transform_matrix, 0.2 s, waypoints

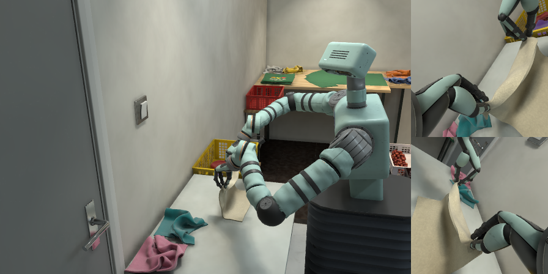R 512 -101 256, 5 5 -100, 76 64 7, 1, tips 11 29 105, 19 42 105, 4 43 106. L 512 82 256, 6 -2 -100, -96 28 -7, 0, tips 14 -29 105, 20 -41 105, 3 -41 105. Base. Camera 154 1423 997, 28 -89 -36, -96 -29 -3
right matrix: -0.644 0.763 0.048 0.512 0.765 0.642 0.049 -0.101 0.006 0.069 -0.998 0.256; gripper: 0.001; thumb: 0.011 0.029 0.105; index: 0.019 0.042 0.105; middle: 0.004 0.043 0.106
left matrix: -0.282 -0.957 0.063 0.512 -0.960 0.281 -0.023 0.082 0.004 -0.067 -0.998 0.256; gripper: 0.000; thumb: 0.014 -0.029 0.105; index: 0.020 -0.041 0.105; middle: 0.003 -0.041 0.105
base: 0.000 0.000 0.000

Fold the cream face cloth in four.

right matrix: -0.642 0.765 0.053 0.529 0.766 0.641 0.050 -0.101 0.004 0.073 -0.997 0.238; thumb: 0.015 0.055 0.095; index: 0.016 0.028 0.098; middle: 0.004 0.034 0.102
left matrix: -0.278 -0.959 0.063 0.529 -0.961 0.277 -0.020 0.082 0.002 -0.066 -0.998 0.239; thumb: 0.015 -0.052 0.095; index: 0.016 -0.028 0.098; middle: 0.004 -0.035 0.102
base: 0.000 0.001 0.000
